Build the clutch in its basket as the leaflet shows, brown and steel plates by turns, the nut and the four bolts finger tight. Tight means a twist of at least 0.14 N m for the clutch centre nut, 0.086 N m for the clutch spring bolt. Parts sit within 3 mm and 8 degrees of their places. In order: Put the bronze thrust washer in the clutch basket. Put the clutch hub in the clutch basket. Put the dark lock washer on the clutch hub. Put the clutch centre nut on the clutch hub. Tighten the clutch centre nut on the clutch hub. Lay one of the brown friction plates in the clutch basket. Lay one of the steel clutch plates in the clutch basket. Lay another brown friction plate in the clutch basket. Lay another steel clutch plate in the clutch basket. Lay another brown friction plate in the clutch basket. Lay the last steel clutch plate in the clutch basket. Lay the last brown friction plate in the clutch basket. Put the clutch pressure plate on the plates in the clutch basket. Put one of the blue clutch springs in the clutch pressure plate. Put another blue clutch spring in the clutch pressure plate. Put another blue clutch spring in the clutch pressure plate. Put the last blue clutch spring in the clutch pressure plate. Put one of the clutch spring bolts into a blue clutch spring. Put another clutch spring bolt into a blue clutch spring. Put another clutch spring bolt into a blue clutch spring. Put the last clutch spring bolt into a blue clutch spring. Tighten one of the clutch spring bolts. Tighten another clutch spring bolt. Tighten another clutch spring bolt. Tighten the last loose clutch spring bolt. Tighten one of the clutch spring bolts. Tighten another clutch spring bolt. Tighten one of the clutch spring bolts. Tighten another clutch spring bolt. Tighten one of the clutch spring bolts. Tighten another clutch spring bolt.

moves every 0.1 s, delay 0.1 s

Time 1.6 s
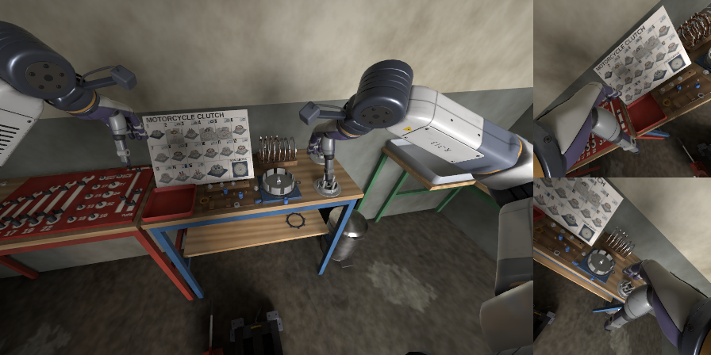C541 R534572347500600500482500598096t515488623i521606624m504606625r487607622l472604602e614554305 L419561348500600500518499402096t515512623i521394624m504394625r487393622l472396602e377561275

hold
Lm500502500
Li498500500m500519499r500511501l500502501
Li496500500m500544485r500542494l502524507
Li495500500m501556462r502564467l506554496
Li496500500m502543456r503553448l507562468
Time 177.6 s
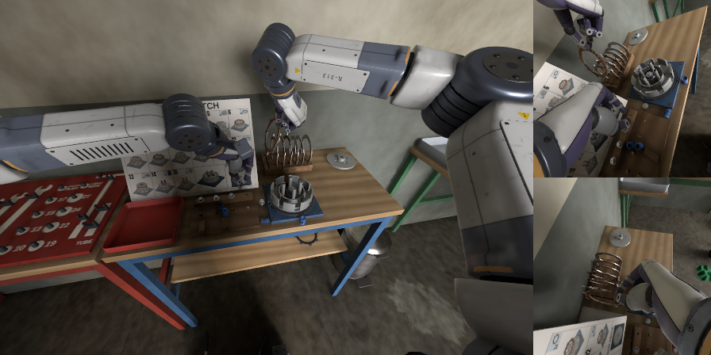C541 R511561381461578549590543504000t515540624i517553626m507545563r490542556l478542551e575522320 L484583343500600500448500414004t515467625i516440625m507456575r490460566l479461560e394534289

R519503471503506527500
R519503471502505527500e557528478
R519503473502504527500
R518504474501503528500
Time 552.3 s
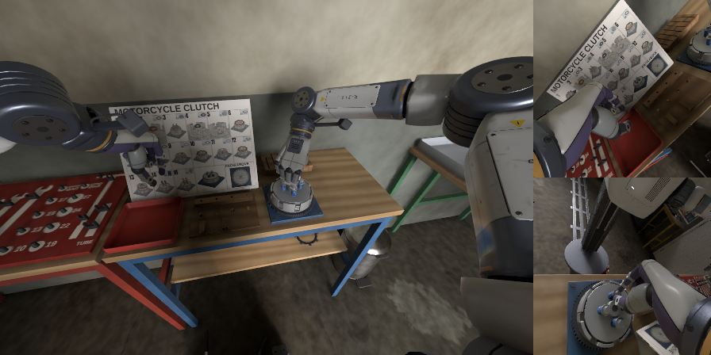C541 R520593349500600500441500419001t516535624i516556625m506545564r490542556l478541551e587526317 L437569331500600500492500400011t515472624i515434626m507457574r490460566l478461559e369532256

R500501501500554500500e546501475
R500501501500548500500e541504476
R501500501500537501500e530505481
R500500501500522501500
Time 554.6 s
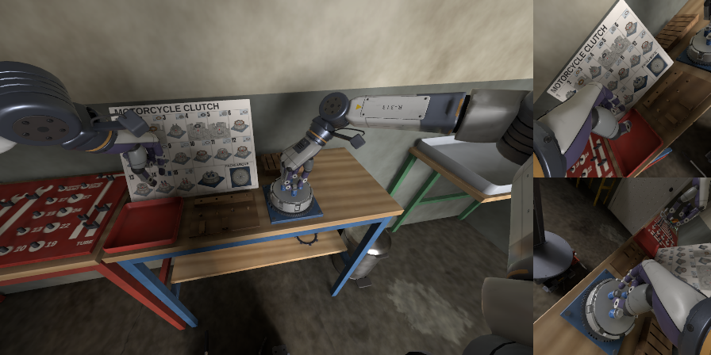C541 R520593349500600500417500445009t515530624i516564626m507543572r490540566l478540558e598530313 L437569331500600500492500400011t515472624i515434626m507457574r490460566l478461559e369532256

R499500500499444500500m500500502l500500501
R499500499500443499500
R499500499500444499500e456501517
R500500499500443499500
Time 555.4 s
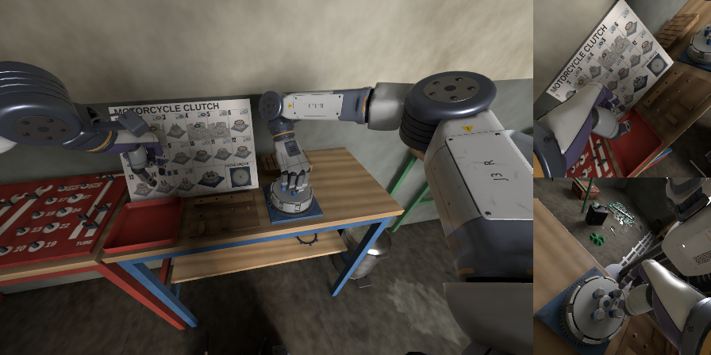C541 R520593349499600499552500415009t515530624i516564626m507543574r490540566l479539560e570530324 L437569331500600500492500400011t515472624i515434626m507457574r490460566l478461559e369532255

R501499500501443500500e487473491
R501500500500444500500
R501500500500443499500e506482491
R501500500501443500500
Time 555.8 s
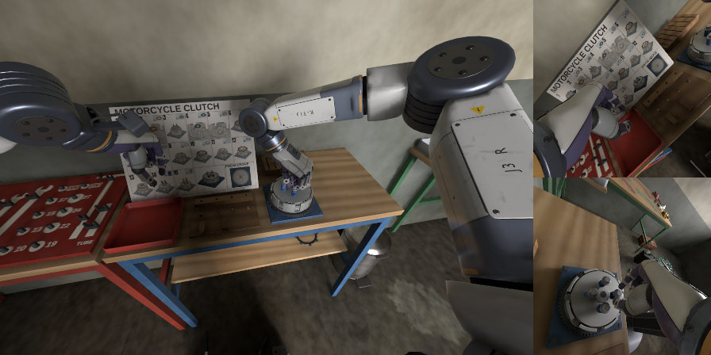C541 R521593349500600499599500490009t515530624i516564626m507543574r490540566l479539560e565519320 L437569331500600500492500400011t515472624i515434626m507457574r490460566l478461559e369532255

R501499500501443500500
R500499500500444500500
R500500501500444500500
R500500501500444500500
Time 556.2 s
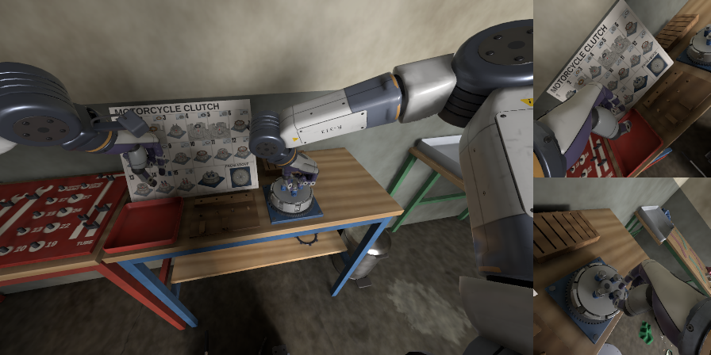C541 R521593349500600499581500559009t515530624i516564626m507543574r490540566l479539560e573516317 L437569331500600500492500400011t515472624i515434626m507457574r490460566l478461559e369532256

R500500500500444500500
R500500500500444501500
R501500501500444501500
R501500501500446501500e550519475
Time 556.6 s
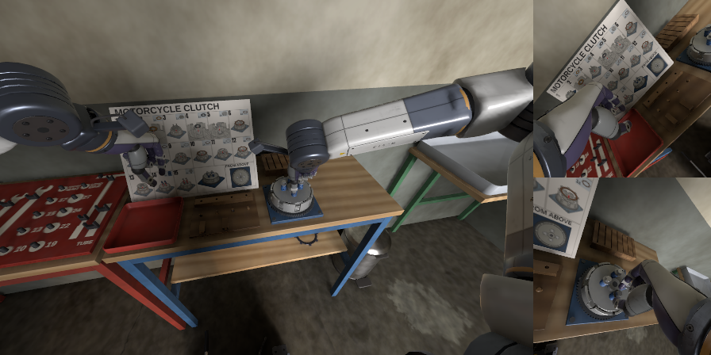C541 R521593349501600499503501600009t515530624i516564626m507543574r490540566l479539560e599522309 L437569331500600500492500400011t515472624i515434626m507457574r490460566l478461559e369532255

R500500501500449501500
R500500501500453501500
R500500501500460502500
R500500501500466502500
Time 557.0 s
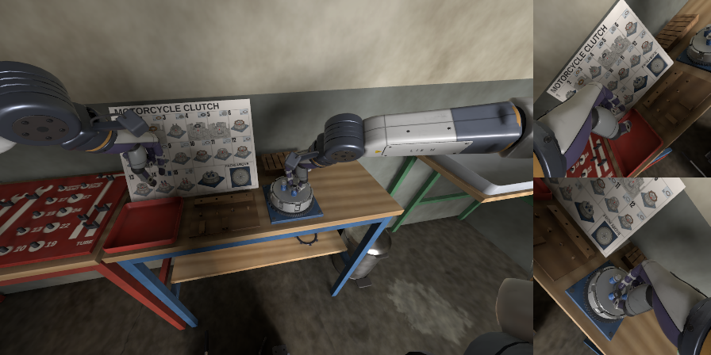C541 R520593349501600500439500579009t515530624i516564626m507543574r490540566l479539560e612529301 L437569331500600500492500400011t515472624i515434626m507457574r490460566l478461559e369532255

R500500501500479501500
R500500501500492501500e501501499
hold
hold
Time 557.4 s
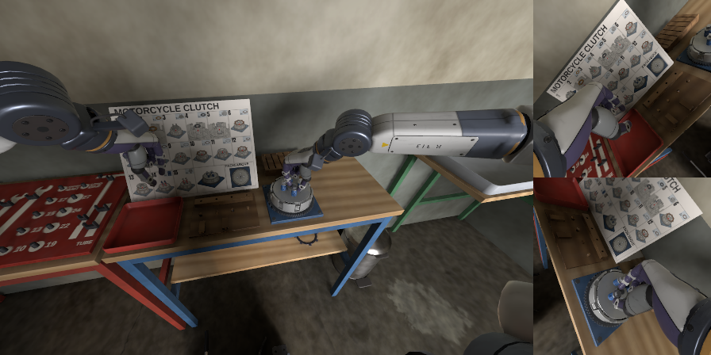C541 R520593349500600500425499566009t515530624i516564626m507543574r490540566l479539560e614531300 L437569331500600500492500400011t515472624i515434626m507457574r490460566l478461559e369532255

hold
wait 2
R501501500
hold
hold
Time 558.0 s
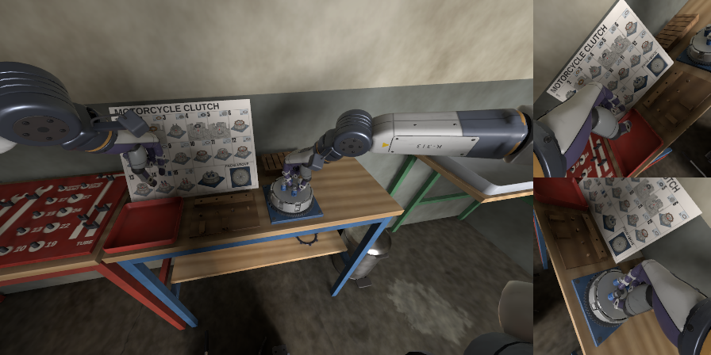C541 R521593349499600500425499566009t515530624i516564626m507543574r490540566l479539560e614531300 L437569331500600500492500400011t515472624i515434626m507457574r490460566l478461559e369532255

hold
Rt500505500i500495500
hold
Ri500495500
Rt500499500i501494500
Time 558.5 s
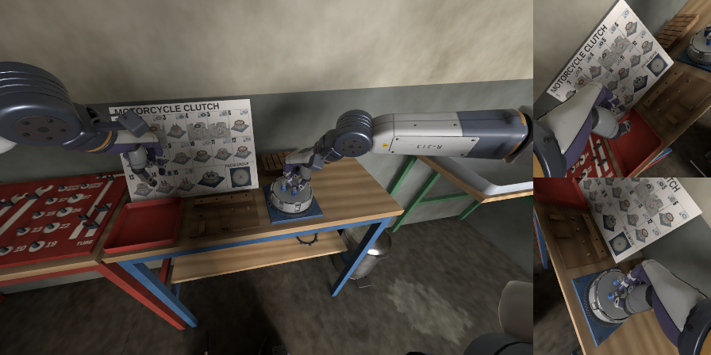C541 R521593349499600500425499566004t515533625i516560626m507543574r490540566l479539560e614531300 L437569331500600500492500400011t515472624i515434626m507457574r490460566l478461559e369532256

Rt500499500i501494500
Rt500505499i501496499
Rt500509498i501493497m500501498r500501498l500501498
Rt501510497m500500497r500500497l500500497
Rt500511497i501490497m500500497
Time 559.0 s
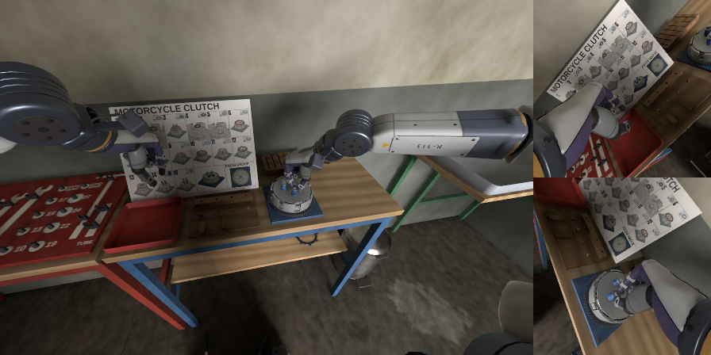C541 R521593349499600500425499566002t515534625i516557625m507544573r490540565l479539559e614531300 L437569331500600500492500400011t515472624i515434626m507457574r490460566l478461559e369532255

Rt501512497i502489497m500500497r500500497l501500497
Rt501512497i502488496m500500497r500500497
Rt501514496i502487495m500500497l501501498
Rt501515495i502486494m500500497r500500497l500501498
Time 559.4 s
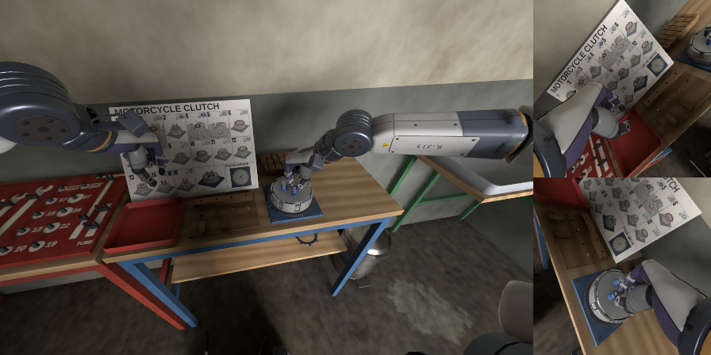C541 R521593349499600500425499566001t515535625i516557626m507544569r490540561l479540555e614531300 L437569331500600500492500400011t515472624i515434626m507457574r490460566l478461559e369532256

hold
R500501500499504499500m500500497r500501497l500500498
R500500500499515499500
R500500500500528499500t502515495m500500497r500501498l500501498e491493506
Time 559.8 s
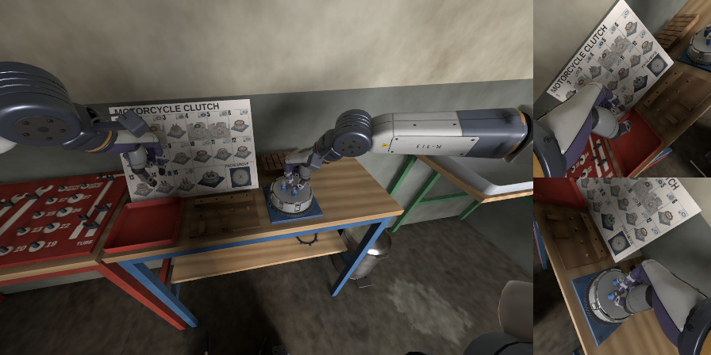C541 R521593349500600499431501573000t514535624i516557625m507544565r490540558l479540553e613529301 L437569331500600500492500400011t515472624i515434626m507457574r490460566l478461559e369532256

R500501500500540499500e487502514
R500501500500547500500e478502521
R500501500500552500500m500501499r500501499l500501499
R500501499500555499500
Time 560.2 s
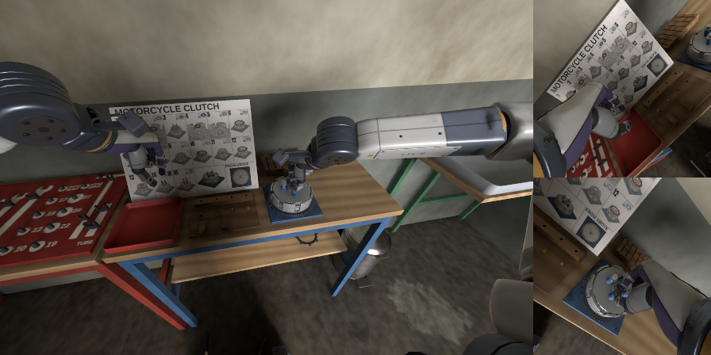C541 R521593349500600499489501599000t514535624i516556625m507544564r490541557l478541552e604528308 L437569331500600500492500400011t515472624i515434626m507457574r490460566l478461559e369532256

R500501499500557499500
R499501499500557499500i502487495r499502499e446480521
R500501500500557499500
R499501499499557499500e450491515
